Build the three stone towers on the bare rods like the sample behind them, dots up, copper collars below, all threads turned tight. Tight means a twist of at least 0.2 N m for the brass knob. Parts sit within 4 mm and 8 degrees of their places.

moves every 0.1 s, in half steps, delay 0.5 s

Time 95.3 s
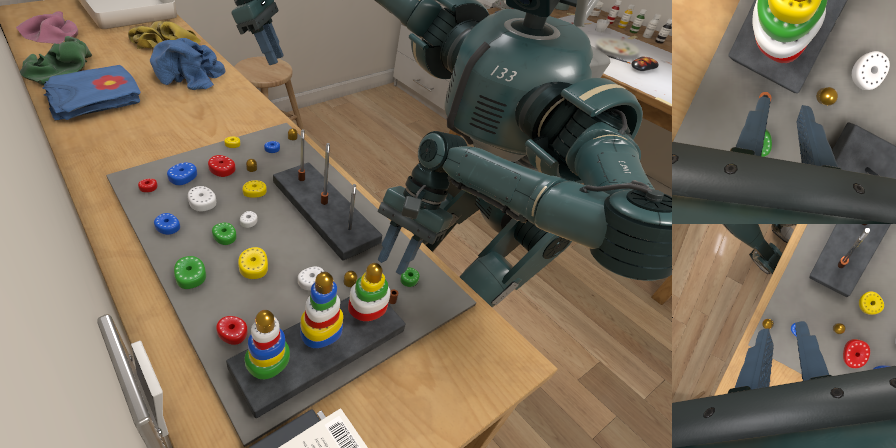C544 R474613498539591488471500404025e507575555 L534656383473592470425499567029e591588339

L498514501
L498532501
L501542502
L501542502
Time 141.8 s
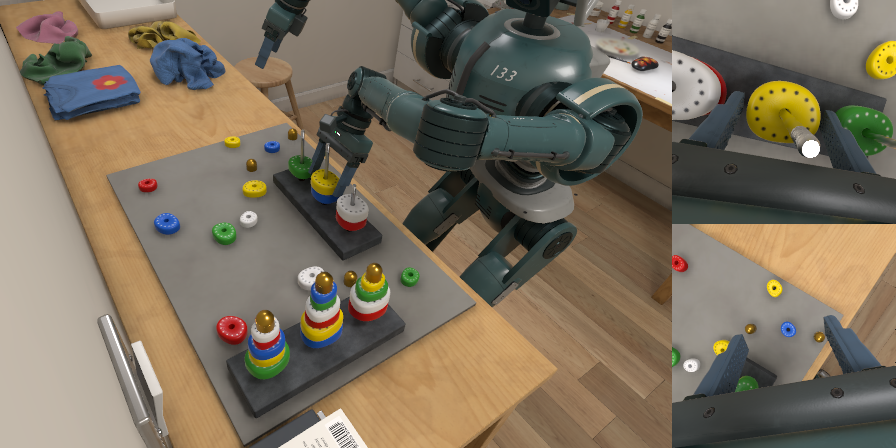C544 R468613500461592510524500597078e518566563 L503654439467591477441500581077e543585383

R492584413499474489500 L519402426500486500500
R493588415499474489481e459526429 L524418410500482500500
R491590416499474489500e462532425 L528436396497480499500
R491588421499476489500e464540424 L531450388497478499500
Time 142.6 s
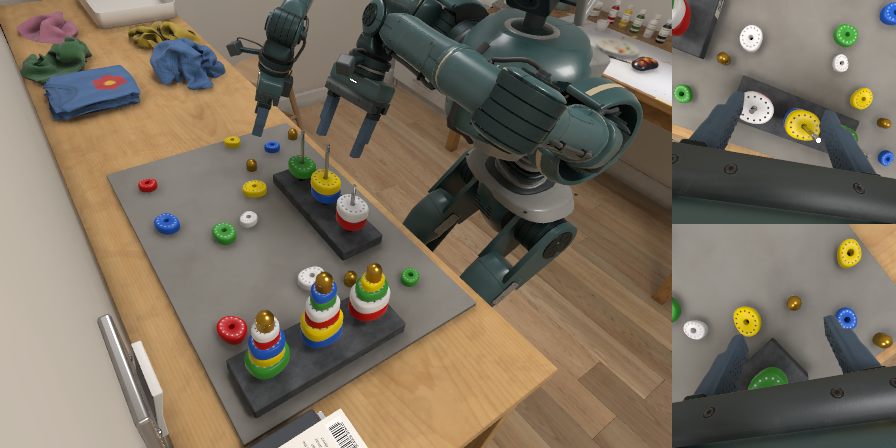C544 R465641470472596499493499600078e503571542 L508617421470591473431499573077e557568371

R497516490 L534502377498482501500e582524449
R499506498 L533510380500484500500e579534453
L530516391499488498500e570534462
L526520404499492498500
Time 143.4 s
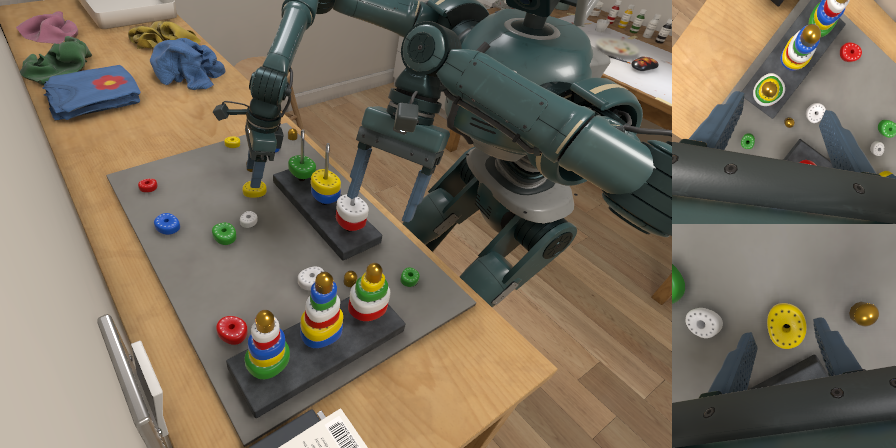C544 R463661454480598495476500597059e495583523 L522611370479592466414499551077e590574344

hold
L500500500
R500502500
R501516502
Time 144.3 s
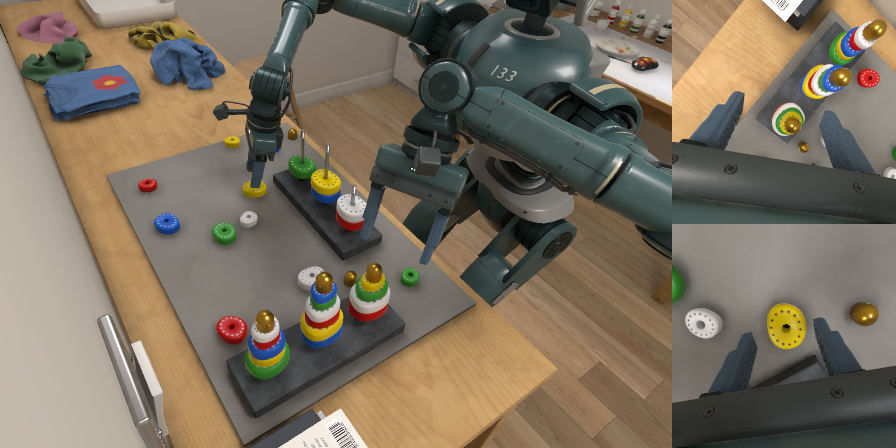C544 R463661454480598495476500597059e495583523 L526614357480591464413500549077e600580339

R500508500498500501460
R501502502500500500460
R500500500500500500460
R500500500500500500490
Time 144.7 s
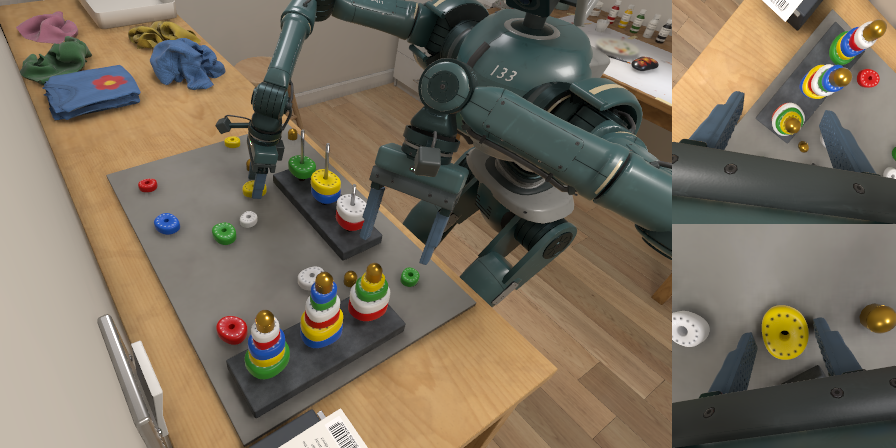C544 R463670454480598496476500597059e495587522 L526614357480591464413500549077e600580339

R500500500500500500490
R500498500500500500490
R500484500
R502462499500504500500
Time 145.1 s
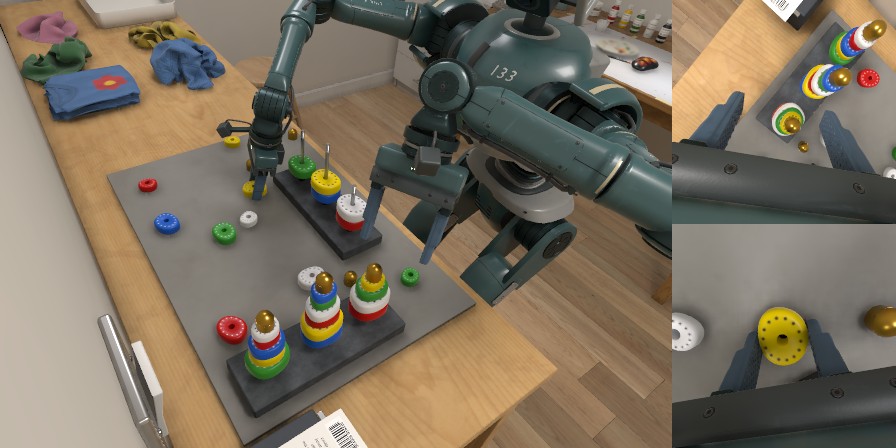C544 R463671454480598495476500597045e494589522 L526614357480591464413500549077e600580339

R509434500500520500500e510458501
R518416499500538500500e513446495
R527412499502552499500e516444491
R531414499502560499500
R536422499500566500500
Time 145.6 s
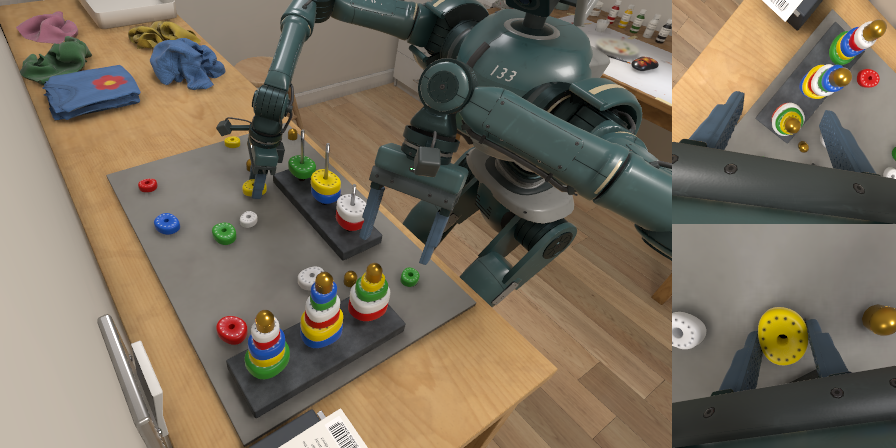C544 R463669454480598495477500597045e494588522 L525614357480591464413500549077e600580339

R539426497500568500500
R544430497502570499500
R546436498502570499500
R548446497500564500500
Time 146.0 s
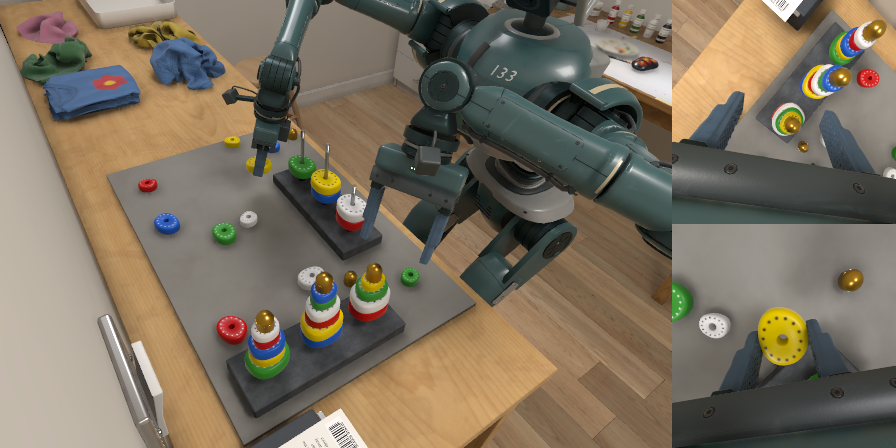C544 R467652454479598501507500600045e497578522 L525614357480591464413500549077e600580339

R548456497500554500500e523462483
R541474496500538500500
R530488497500520500500
R515498499500508500500
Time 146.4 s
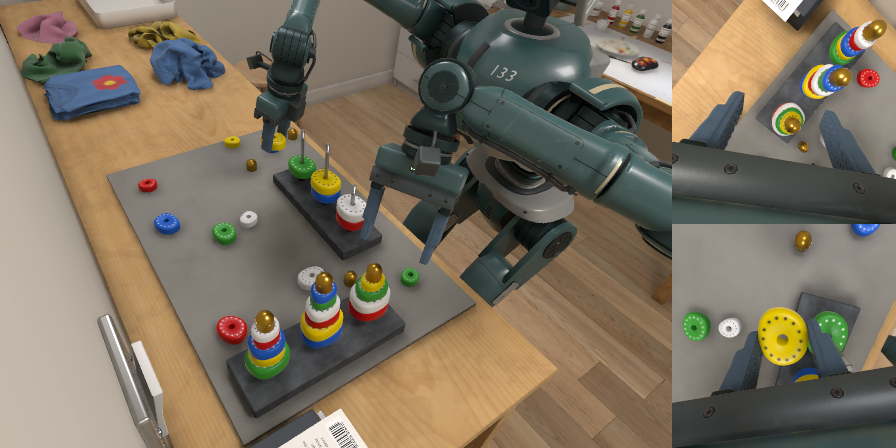C544 R477636453483598511555500584045e501568519 L525614357480591464413500549077e600580339

R504500500
hold
hold
R505500509
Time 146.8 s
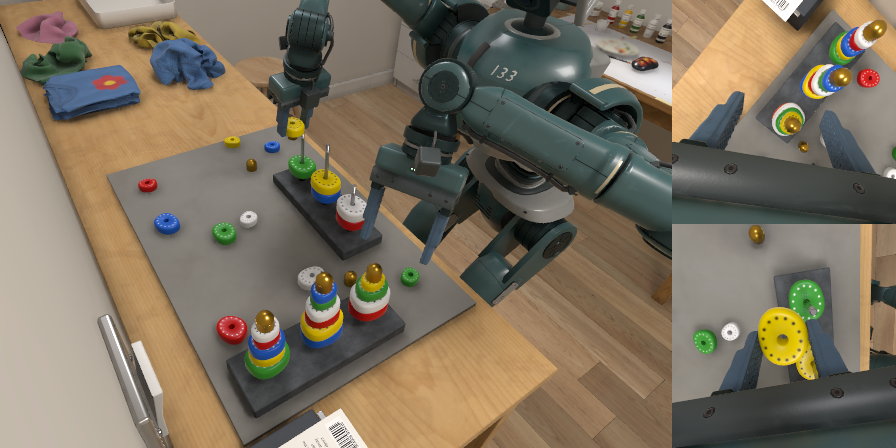C544 R486628453487598516580500560045e506560516 L526614357480591464413500549077e600580339

R508502519
R511504528
R513508532
R511510526
R507512517
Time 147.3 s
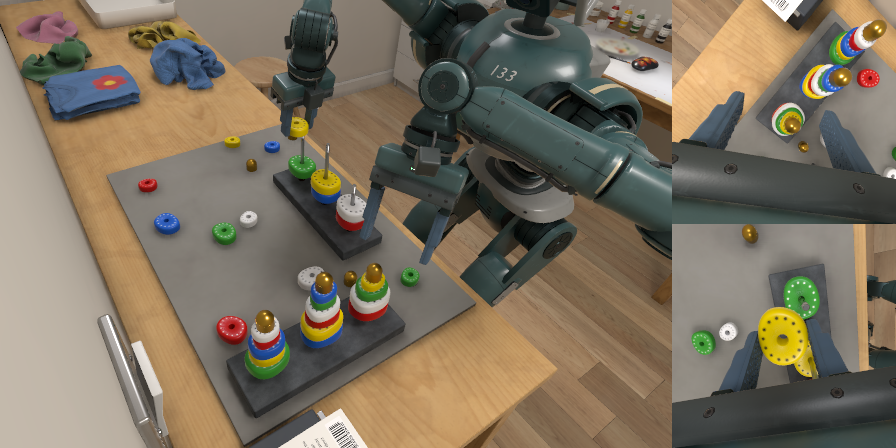C544 R487628453487598517581500559045e506560515 L525614357480591464413500549077e600580339

R503516510
R502522504
R502526499
R502532499
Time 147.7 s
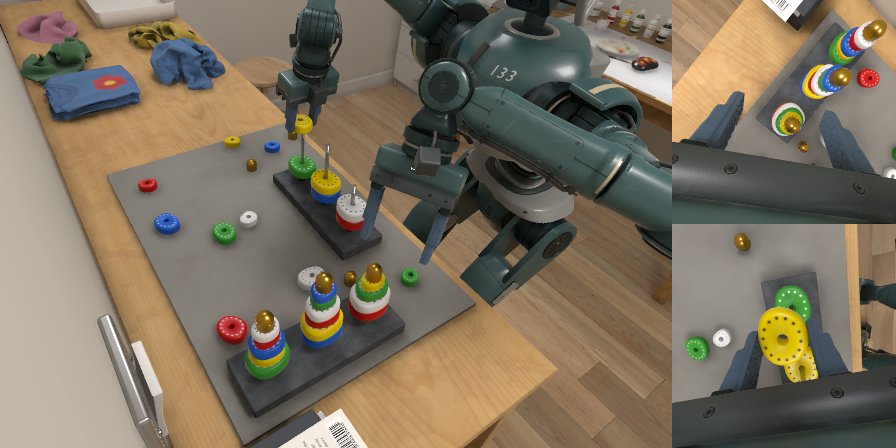C544 R489629458487598517581501559045e506559521 L525614357480591464413500549077e600580339

R500546500
R502560499
R503568501
R503564501499500498500
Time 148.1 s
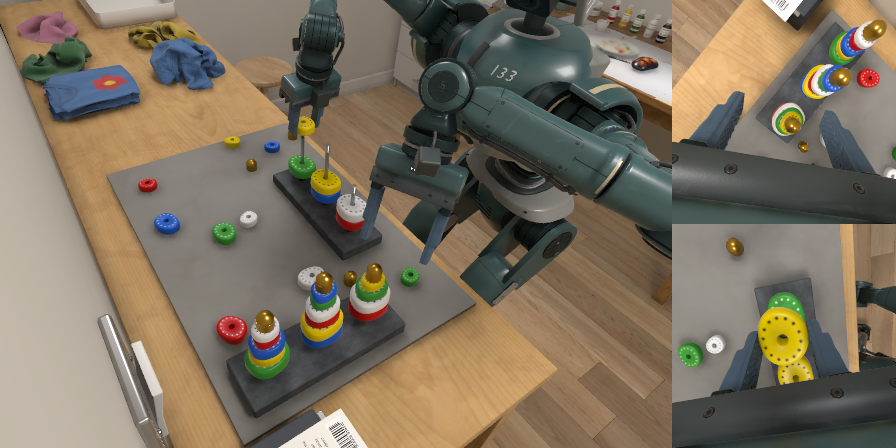C544 R490633460487598517581500558045e506560522 L525614357480591464413500549077e600580339

R503546501
R503530501499500498510
R503514501
hold
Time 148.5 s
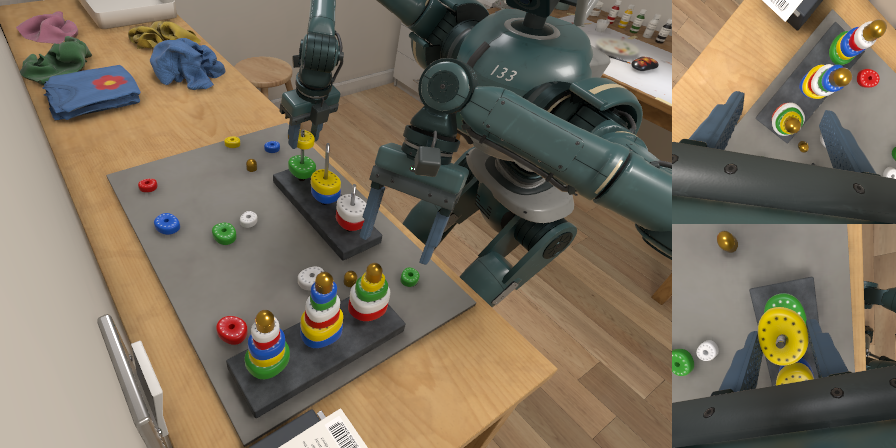C544 R490643460487598517581501559045e503564521 L525614357480591464413500549077e600580339

hold
hold
hold
R500480500 L491486500
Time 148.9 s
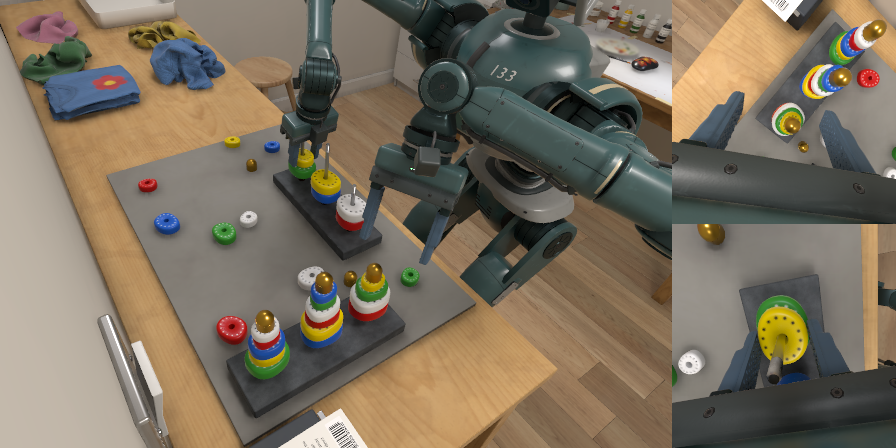C544 R490653460488598517581500559051e501569519 L525614357480591464413500549077e600580339

R496454502 L476472502
R488424520 L438478504500502500500
R477404542 L401496506500504500500
R464400565 L379520508
R454406584503500501500e531474583 L375540508500504500500
R448418598e534484584 L380560505500504500500
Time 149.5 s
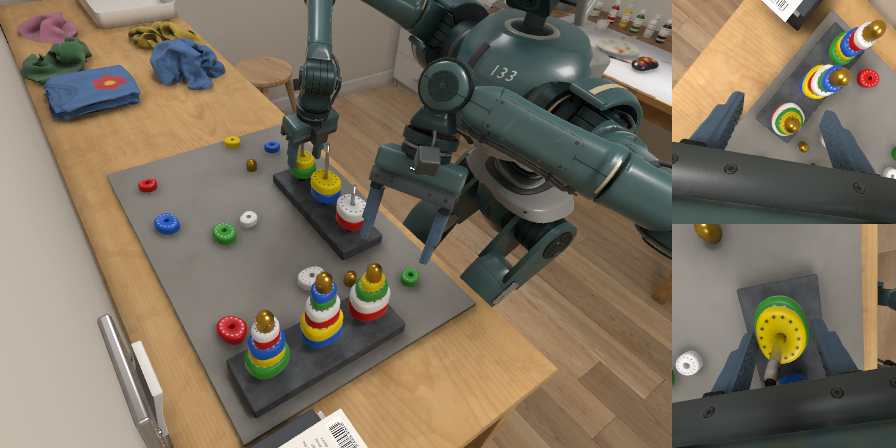C544 R491652460488598516581500559055e501568519 L525613357480591464413500548077e600579340

R447424604 L385574505500504500490
R447438601 L395586507500504500500
R450450593 L403596505499504503500
R464472569 L416608504499504503500
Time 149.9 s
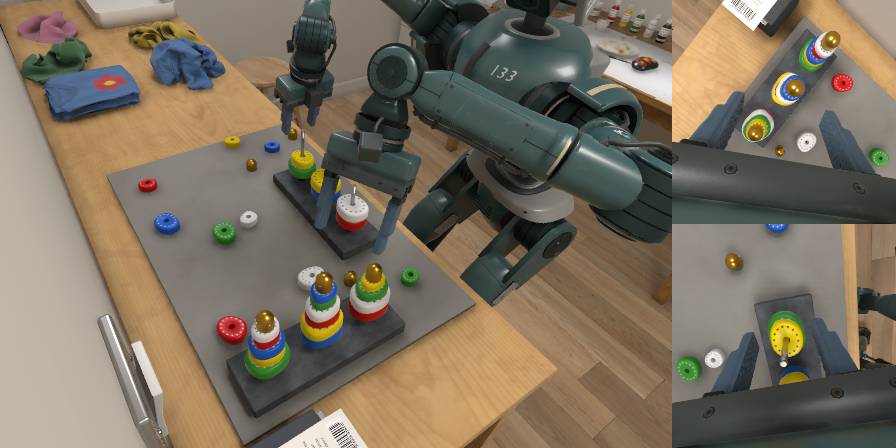C544 R486633468488598516581501559055e505562531 L506612358480591465413500550077e584577345

R480490543 L431616503
R490500519 L451616501e462552534
L469608501498502501500
L484580500
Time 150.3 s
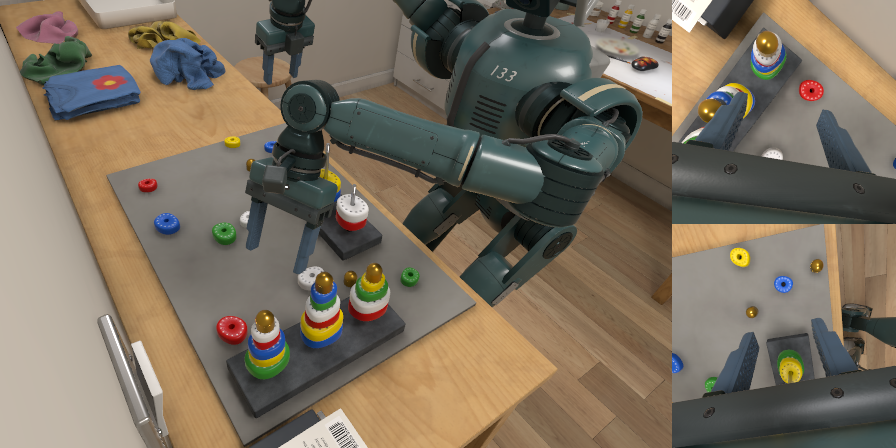C544 R476617490488598516581500559055e512561549 L482626359480592466415501552067e565582355

L495552498
L499524498
R500500500
hold
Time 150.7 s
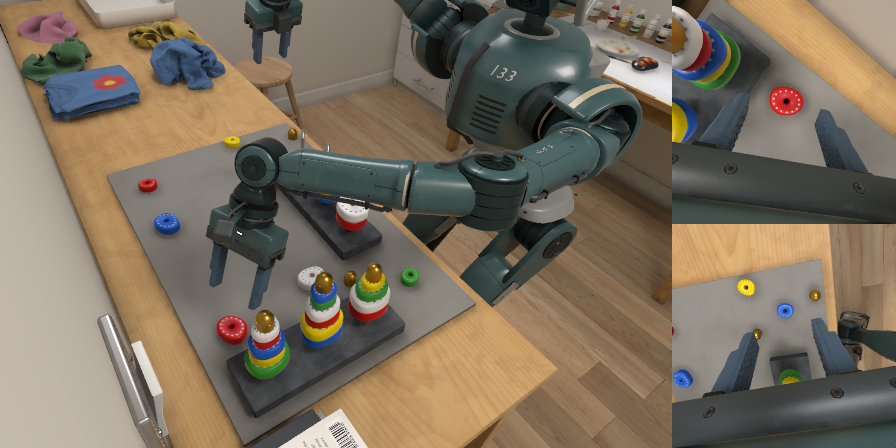C544 R470614500488598517581500559055e514563556 L467649360479592466416500554067e553594364

hold
L500514500
L500530500
L498540501
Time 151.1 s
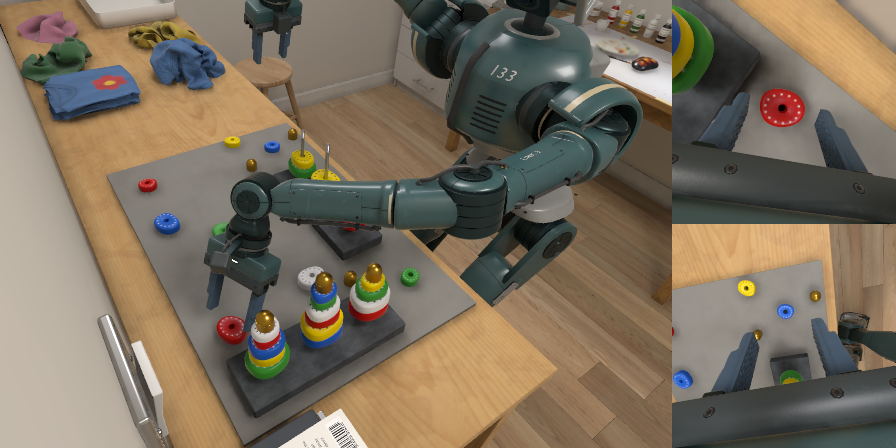C544 R470614500488598517581500559055e514563555 L465662360478591465416500554067e550600366

L498540501
L500530500
L500520500500500500460
L500508500500500500460
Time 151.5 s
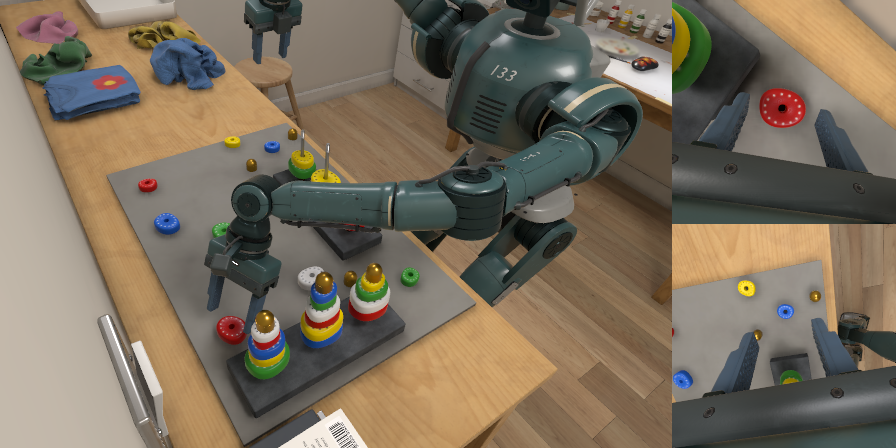C544 R470614500488598517581500559055e514563555 L465664360478591465416500554067e550600366

L500504500502500499460
L500500500502500499460
L500498500500500500490
L501484502500500500490
